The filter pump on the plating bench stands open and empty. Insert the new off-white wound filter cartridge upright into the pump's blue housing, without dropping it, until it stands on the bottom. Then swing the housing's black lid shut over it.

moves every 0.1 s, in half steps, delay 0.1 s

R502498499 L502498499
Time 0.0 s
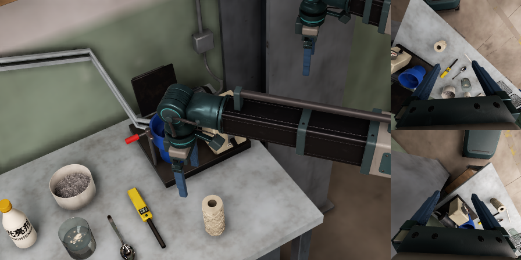C548 R558750529500600500471500404080e578687513 L475750434500600500470500405080e498687425

L504496505502502506500
L508496516506506511500
L512494530509510518500
L514490540514514527500
L516486545515518531500
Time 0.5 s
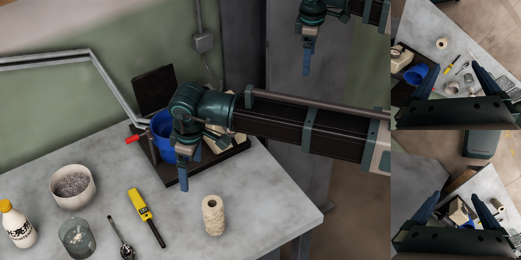C548 R558750529500600500471500404080e577687513 L476750439491599504465501406080e503687426

L516480545515518531500
L517476547515516531500
L517472547515516531500
L516470545515516531500
L514468540514516527500
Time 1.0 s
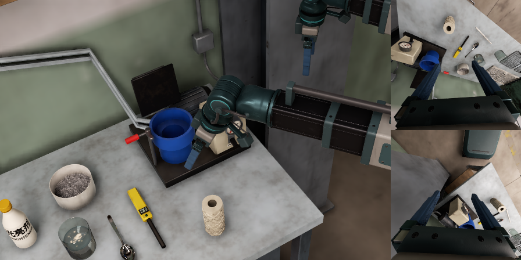C548 R558750529500600500471500404080e577687513 L480744451466592521450502413080e522687426

L514470533510512524500
L510476524508508516500
L507484514506506511500
L504490505
hold
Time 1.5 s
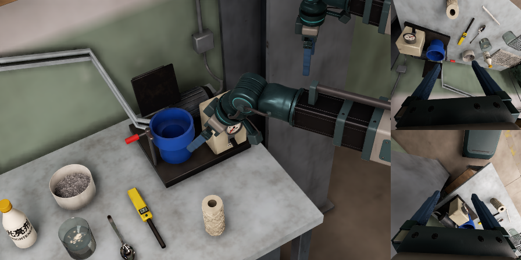C548 R558750529500600500471500404080e577687513 L482739458454583532443500418080e533687426

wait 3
R503498497 L502500499
R503506497e502508499 L502506499e498508501
R502516499e500518500 L502516499e500518500
R502526499e500528500 L501526497e500528500
R502534499e500536500 L501534497e500536500
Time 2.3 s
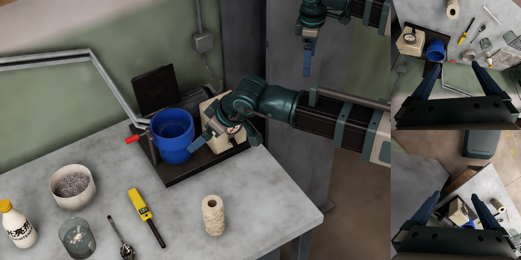C548 R558752529500600500471500404080e578689513 L482741458454583532443500418080e533689426

R501542497e500542500 L501544497e496542501
R501550497e500544500 L502550499e495544504
R502556499e500546500 L502556499e493546505
R502556499e500546500 L504554499e495546504
R502556499e500544500 L504552499e496544501
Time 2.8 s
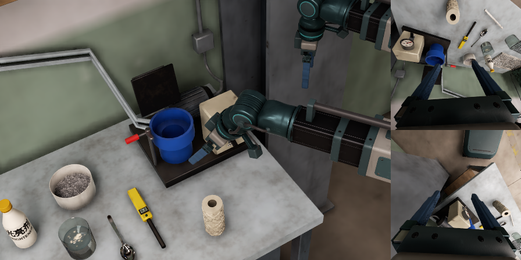C548 R558763529500600500471500404080e578700513 L482753458455584531443500418080e532700426

R501556497e500544500 L501550497e498544501
R502558499e500544500 L501552497e496544501
R502558499e500544500 L502552499e496544501
R502556499e500544500 L502552499e498544501
R501556497e500544500 L502552499e498544501
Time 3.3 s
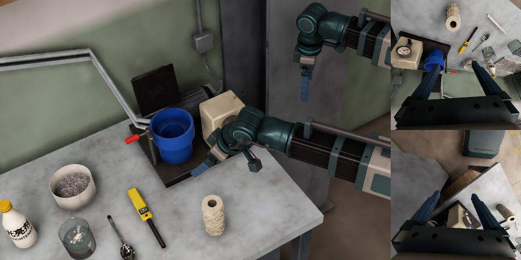C548 R558775529500600500471500404080e578713513 L482765458456584531443500418080e532713427

R501556497e500546500 L501552497e498546501
R502556499e500544500 L501550497e500544500
R502556499e500544500 L502550499e500544500
R502556499e500544500 L502550499e500544500
R501558497e502544499 L502552499e498544501
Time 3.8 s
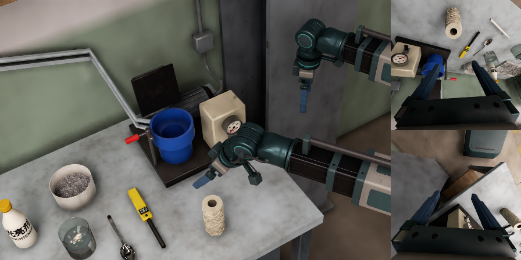C548 R558788529500600500471500404080e577725513 L482778458456584531443500418080e532725426

R501556497e502544499 L501550497e498544501
R502556499e502544499 L502550499e500544500
R502554499e500544500 L502550499e500544500
R502556499e500544500 L502550499e498544501
R501556497e502544499 L501552497e498544501
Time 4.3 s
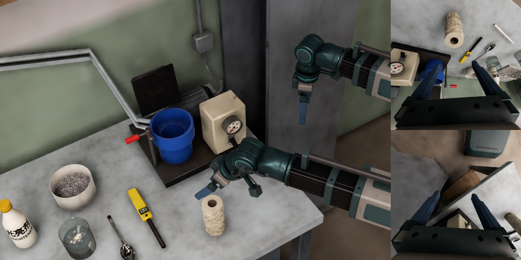C548 R558800529500600500471500404080e577738513 L482790458455584531443500418080e532738427

R502554499e502544499 L501550497e500544500
R502552499e500544500 L502546499e502544499
R502544499e500544500 L502540499e505544496
R501534497e500538500 L504530499e505538496
R501520497e500522500 L501518497e501522497
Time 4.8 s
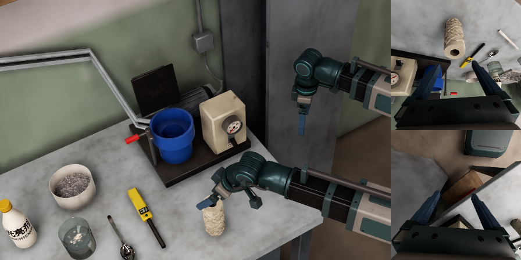C548 R558813529500600500471500404080e577750513 L482802458455583532443500418080e533750426

R502506499 L502506499e500508500
hold
hold
hold
hold
R501504497e500506500 L501504497e500506500
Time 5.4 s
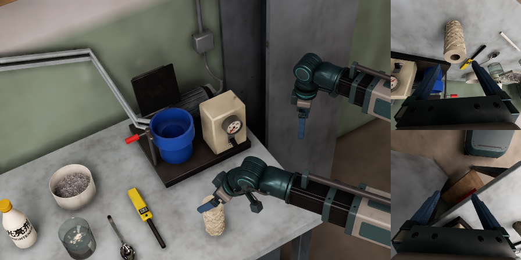C548 R558816529500600500471500404080e577753513 L482805458454583532443500418080e533753426

R501518497e500520500 L501518497e500520500
R502536499e500536500 L502536499e498536501
R502546499e500544500 L502546499e498544501
R502546499e500546500 L502546499e498546501
R502536499e500538500 L502536499e500538500
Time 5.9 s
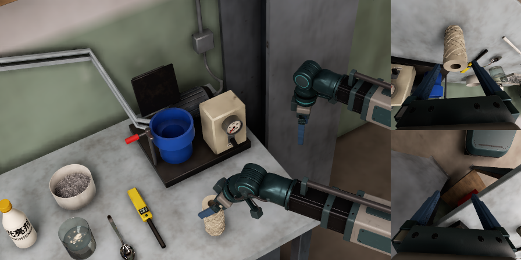C548 R558824529500600500471500404080e578760513 L482813458454583532443500418080e533760426

R502518499e500520500 L502518499e500520500
hold
hold
hold
hold
L496498501500500500460
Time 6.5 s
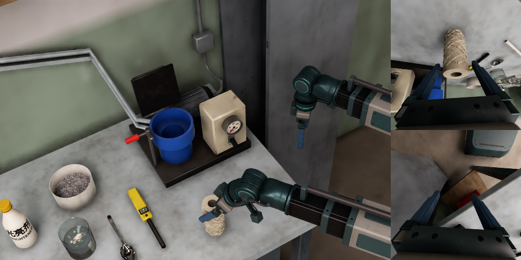C548 R558828529500600500471500404080e578765513 L483817458454583532443500418080e533765426

L495498504500500500460
L497498503500500500460
hold
hold
L501496497500500500460
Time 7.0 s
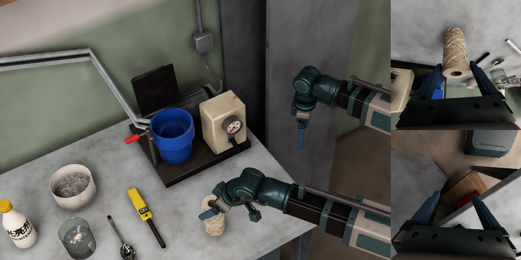C548 R558828529500600500471500404080e578765513 L482817459454583532443500418063e532765427

L499496498500500500490
L499496498500500500490
L502498499500500500490
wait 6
L504496499
hold
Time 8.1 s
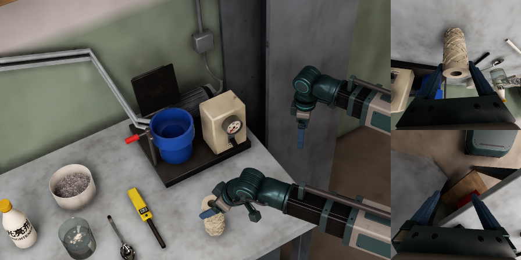C548 R558828529500600500471500404080e578765513 L482817459454583532443500418061e532765427

hold
hold
R501494497 L501494497
R501486497e500490500 L501486497e499490498
R502476499e500478500 L501474497e500478500
R500464500e500466500 L502462499e500466500
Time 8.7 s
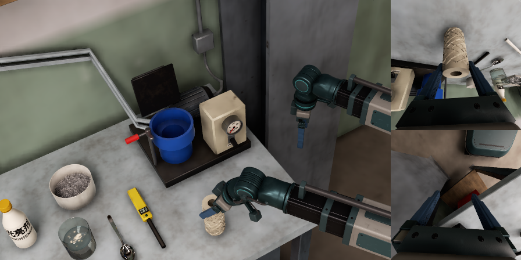C548 R558826529500600500471500404080e578764513 L482816459454583532443500418061e532764426

R502452499e500458500 L502450499e504458499
R501442497e500454500 L502442499e505454496
R502440499e500454500 L502440499e507454495
R502440499e500456500 L502442499e505456496
R502438499e500456500 L502442499e503456497
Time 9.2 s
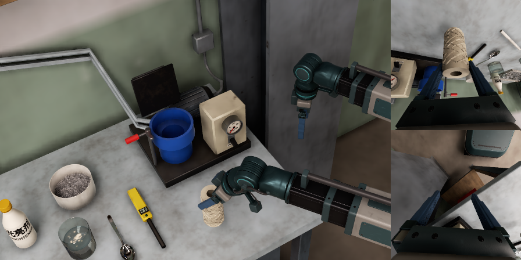C548 R558815529500600500471500404080e578753513 L482803459453582533443500418061e533753426

R501440497e500456500 L501444497e501456497
R501438497e500456500 L501442497e503456497
R502438499e500456500 L502444499e502456499
R502440499e500456500 L502446499e502456499
R502440499e500454500 L502444499e502454499
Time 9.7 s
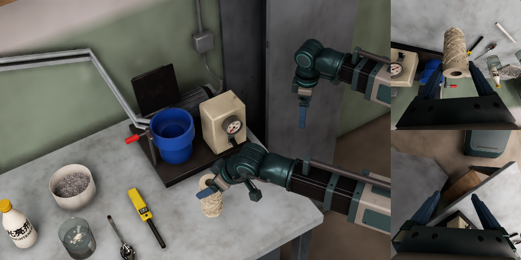C548 R558802529500600500471500404080e578741513 L482791459453582533443500418061e533741426

R502440499e500454500 L502444499e502454499
R502440499e500456500 L504444499e504456499
R502440499e500456500 L504444499e502456499
R501440497e500456500 L501444497e501456497
R501444497e500456500 L501448497e498456501
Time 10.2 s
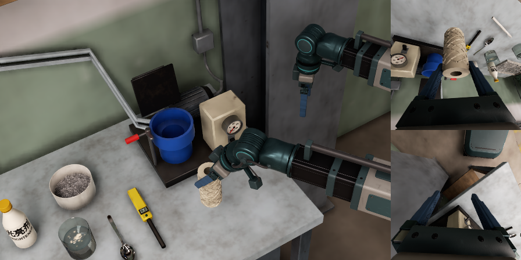C548 R558790529500600500471500404080e578728513 L482778459453582533443500418061e533728426

R502454499e500456500 L502458499e495456504
R502468499e500472500 L502472499e495472504
hold
hold
hold
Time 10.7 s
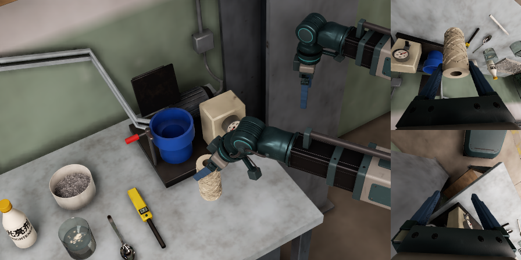C548 R558782529500600500471500404080e578719513 L482772459454583532443500418061e532719427

hold
L494496519500502500500
L484496539500504500500
L473496562500506500500
L468496577500506500500
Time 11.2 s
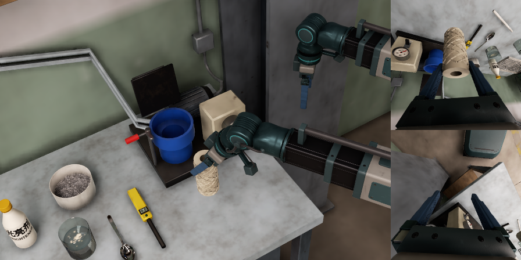C548 R558782529500600500471500404080e578719513 L479772464455583533441500419061e530719430

L467496586500508500500
L467496586500508500500
L468496583503508501500
L468494583503508501500
L466496584500508500500
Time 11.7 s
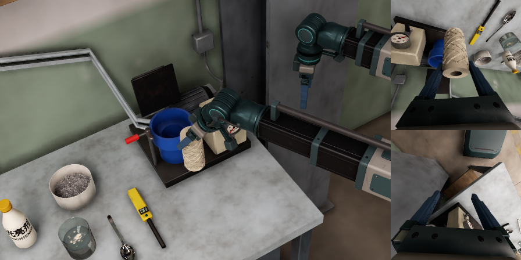C548 R558782529500600500471500404080e578719513 L470772487457583536436500423061e519719448

L466496584500508500500
L466496584500508500500
L468494583501508502500
L468494583501506502500
L467496581502506499500
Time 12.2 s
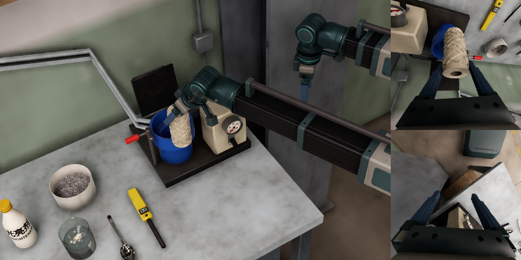C548 R558782529500600500471500404080e578719513 L461772510459583539430499428061e507719468

L470496576502508499500
L473496567500508500500
L478496552
L485494537500502500500
L493494517
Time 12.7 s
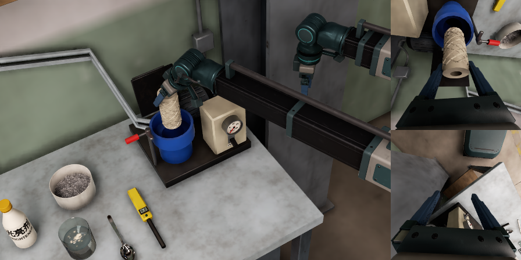C548 R558782529500600500471500404080e578719513 L454772529462583541427500432061e497719485

hold
hold
L503496497
R501504497e500506500 L502502499e500506500
R501516497e500518500 L502514499e500518500
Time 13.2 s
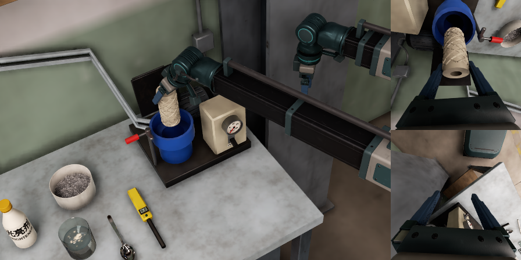C548 R558782529500600500471500404080e578719513 L453772530462583541427500432061e496719487

R501530497e500534500 L501528497e499534498
R501542497e500540500 L501542497e498540501
R502554499e500546500 L501552497e495546504
R502556499e500546500 L501554497e493546505
R501556497e500546500 L503552497e497546503
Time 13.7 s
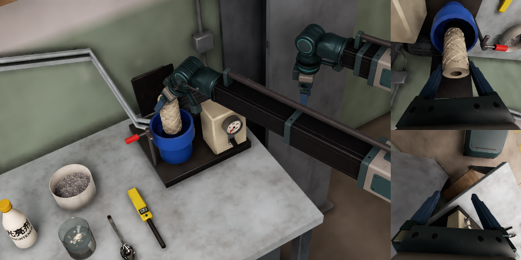C548 R558792529500600500471500404080e578728513 L453782530463584540427500432061e495728488

R501554497e500544500 L503548497e500544500
R501556497e500544500 L502548499e498544501
R502556499e500544500 L502550499e496544501
R502556499e500544500 L501550497e498544501
R501554497e500544500 L501548497e499544498
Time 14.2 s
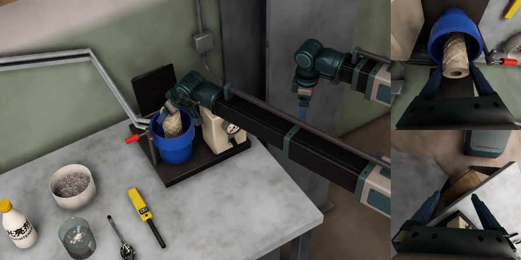C548 R558805529500600500471500404080e578741513 L453795530463584540427500432061e495741488

R501554497e500544500 L501546497e499544498
R501554497e500544500 L501548497e500544500
R502550499e500546500 L501544497e501546497
R501540497e500542500 L501534497e504542494
R501524497e500526500 L504518499e505526496
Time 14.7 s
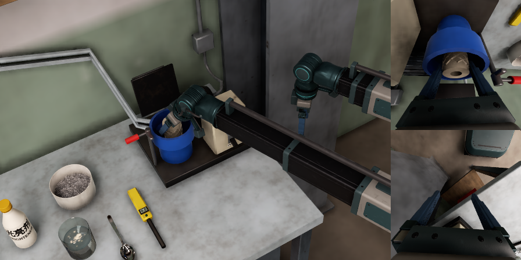C548 R558817529500600500471500404080e578753513 L453807530462583541427500432061e495753488

hold
L502494499
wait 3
L501496497
R502500499 L501498497
R502502499 L501500497
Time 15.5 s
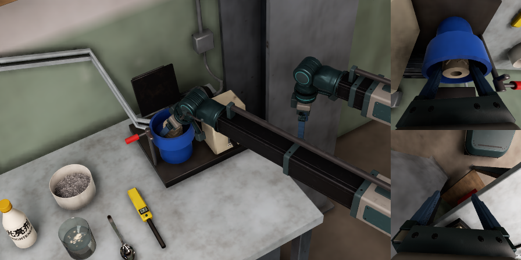C548 R558819529500600500471500404080e578756513 L453809530462583541427500432061e496756487

R501504497 L501502497
R501502497 L501500497
R501500497 L501500497
L501496497
hold
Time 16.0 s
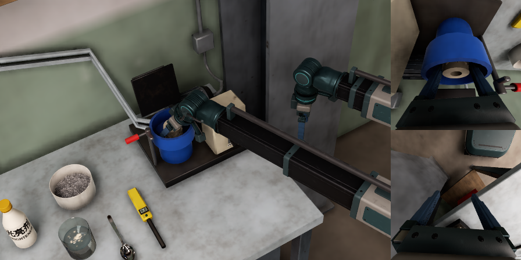C548 R558820529500600500471500404080e578757513 L453810530462583541427500432061e496757487

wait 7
L501498497500500500510
L501498497500500500508
hold
hold
hold
hold
L502494499
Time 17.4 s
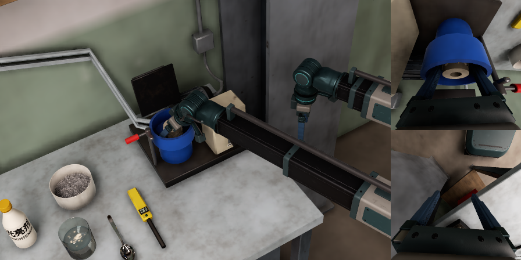C548 R558821529500600500471500404080e577758513 L453810530462583541427500432069e496758487

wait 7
R501494497 L501494497
R501484497e500488500 L501484497e500488500
R502470499e500472500 L501468497e500472500
R502454499e500462500 L501452497e501462497
R501442497e500454500 L501440497e504454494
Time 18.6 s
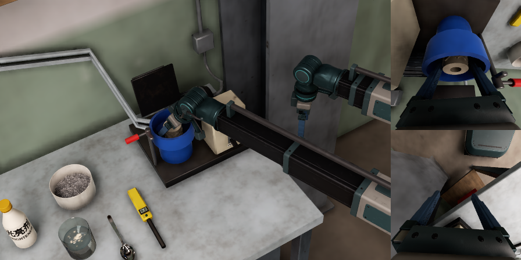C548 R558817529500600500471500404080e578755513 L453806530462583541427500432069e496755487

R501438497e500454500 L501438497e504454494
R501438497e500454500 L502440499e503454497
R502440499e500456500 L502444499e500456500
R502446499e500456500 L502450499e497456503
R501460497e500462500 L501464497e493462505
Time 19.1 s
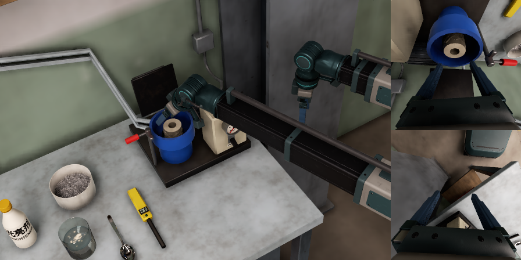C548 R558804529500600500471500404080e578742513 L453793530461582542427500432069e496742486

R501478497
L501494497
hold
hold
L501484504506500506460
L499472509514502514460
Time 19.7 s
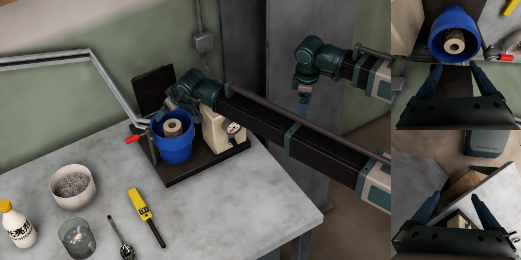C548 R558800529500600500471500404080e578738513 L453790530462583541427500432069e496738487

L496456512522502520460
L491444516528504524500
L490434520528504526500
L491430522529504528460
L490426525531504527460
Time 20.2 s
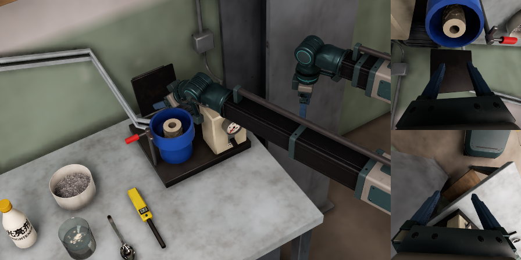C548 R558800529500600500471500404080e578738513 L451779534450566557425500434047e501738482

L488422525530504525467
L482424534530504525500
L476430547527504522500
L467452562518504515500
L462480573506502506500
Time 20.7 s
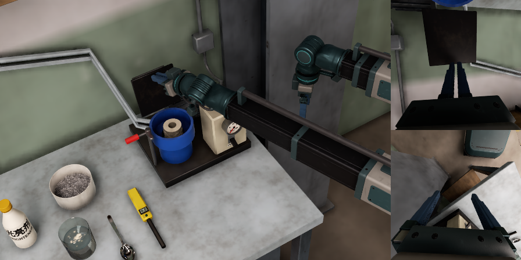C548 R558800529500600500471500404080e578738513 L447761543441537572423500437000e502738481

L467506564497502497500
L477524544491500493500
L493526517488500491500
L504520494491500493500
L515506471
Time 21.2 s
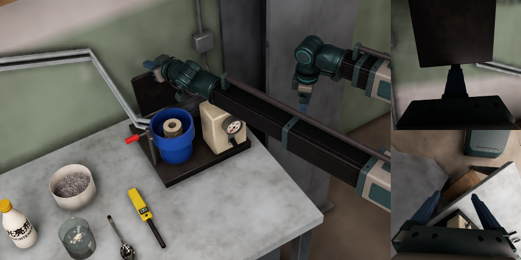C548 R558800529500600500471500404080e578738513 L439763557443540571422500438000e494738495

L523494458501500502500
L528490448
L532492440503500501500
L536498432499500498500
L538506427497500497500
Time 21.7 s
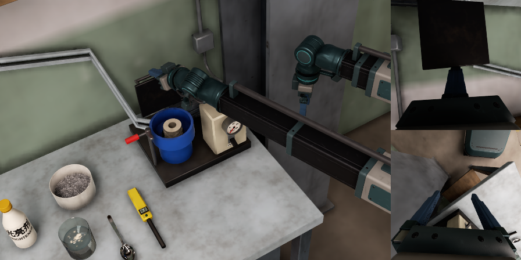C548 R558800529500600500471500404080e578738513 L445764547443541571422500438000e499738485

L539518425492500494500
L540528427488500489500
L537538430485500486500
L534548433479500482500
L531556443474500480500
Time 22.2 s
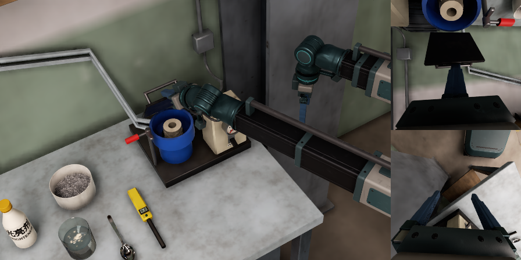C548 R558800529500600500471500404080e578738513 L455770528446551567422500438000e507738470

L526560453471500476500
L520560466470500475500
L513558476470500475500
L507554485470500475500
L505548490470500475500
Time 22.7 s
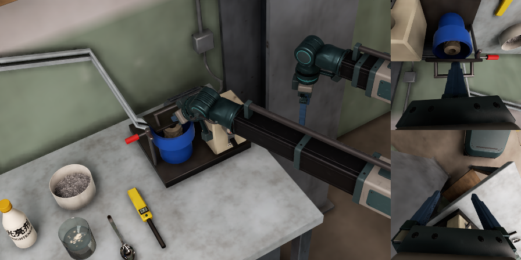C548 R558800529500600500471500404080e578738513 L460785517460576551422500438000e505738469

L504538494473500478500
L503528497477500483500
L504518499483500487500
L504510499488500491500
L502504499494500496500
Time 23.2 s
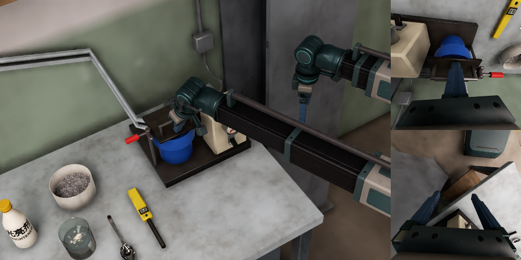C548 R558800529500600500471500404080e578738513 L461795516475592531422500437000e496738480

L501500497
hold
hold
L501498497499500498500
hold
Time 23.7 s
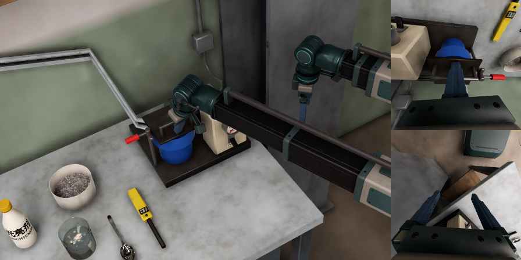C548 R558800529500600500471500404080e578738513 L461796516477593528422500437000e495738481

L500500500497500497500
L502502499497500497500
L502502499496500495500
L501502497497500497500
L501500497495500498500
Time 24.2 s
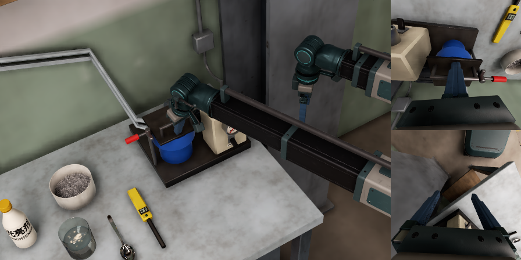C548 R558800529500600500471500404080e578738513 L461797516480595526422501437000e493738483

L501498497500500500500
hold
hold
hold
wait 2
L505492490504500505500
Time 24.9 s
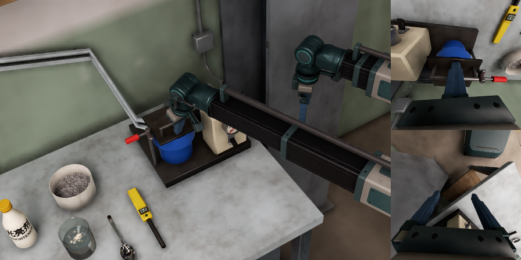C548 R558800529500600500471500404080e578738513 L461797516480595525422500437000e492738483

L510484480513500512540
L521472463521500518540
L530466447524500521540
L535462437524500519540
L536462432524500519540
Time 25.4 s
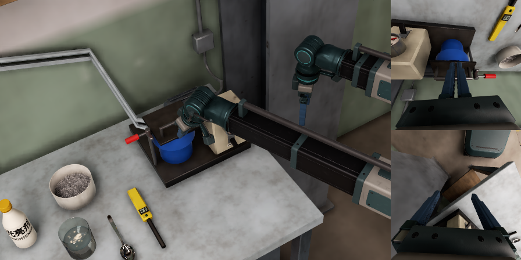C548 R558800529500600500471500404080e578738513 L465792507469587539422500438012e503738470

L536464432520500516540
L534468435515500514540
L528476452512500511532
L518484468506500506500
L509492484503500503500
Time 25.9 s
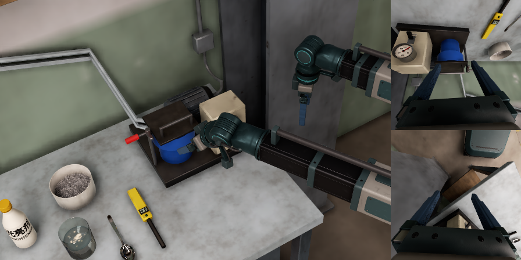C548 R558800529500600500471500404080e578738513 L473785492459575551422500438080e519738447

hold
hold
hold
hold
hold
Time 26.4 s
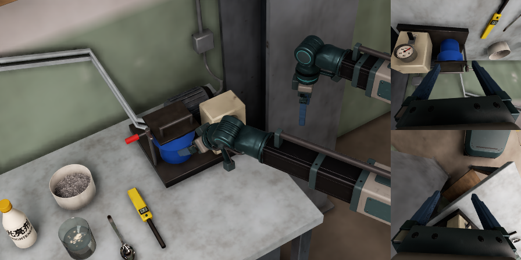C548 R558800529500600500471500404080e578738513 L473784491458575552422500438080e520738444

hold
hold
hold
hold
hold
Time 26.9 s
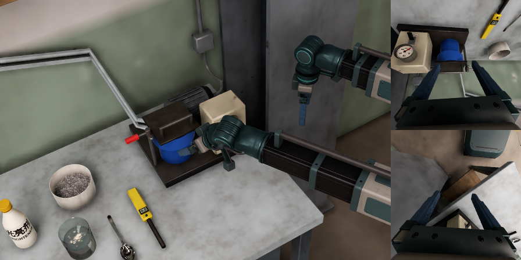C548 R558800529500600500471500404080e577738513 L473784491458575552422500438080e520738444

done
